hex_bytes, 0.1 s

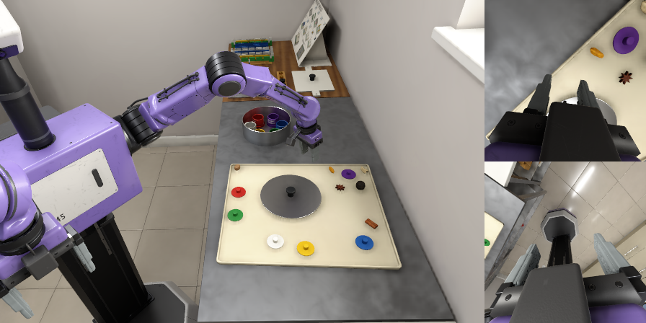R -328 488 292, 0 100 0, -67 0 -74, 94. L 202 778 954, 16 98 11, 54 0 -84, 46. Base. Camera 857, -4 64 77, 100 6 0

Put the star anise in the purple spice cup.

80080080080080080000083893683D7CF82789182C800800800
